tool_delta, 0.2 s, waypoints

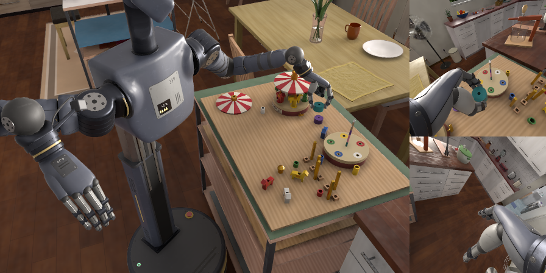R -271 574 440, 0 100 0, 76 0 -65, 96, tips 15 -12 123, 21 106 124, 4 106 125, -13 107 122, -28 104 102. L 417 837 1092, -2 91 -42, -100 -1 3, 32, tips 15 -22 125, 24 -68 125, 6 -69 125, -10 -43 55, -22 -42 51. Base. Camera 1903, -4 67 74, 100 5 0

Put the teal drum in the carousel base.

R500500500 L533458500499501502485t501482496i499508498m500509497r500499500l500500500 B500500500
